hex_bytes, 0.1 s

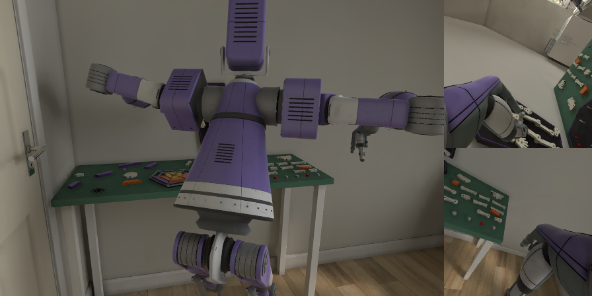R 537 308 1120, 0 100 0, 11 0 99, 72, tips 15 -12 123, 15 106 124, 6 44 74, -10 40 66. L -119 209 1421, 29 72 63, -82 52 -22, 12, tips 15 -28 125, 15 -66 126, 6 -43 74, -10 -40 66. Base. Camera 469, 0 25 97, 100 -1 0

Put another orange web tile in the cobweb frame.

80080080080080080040C8008008008008008008008008008008008007748C983671E80C66CE03800800800800800800800800800800800800800800800
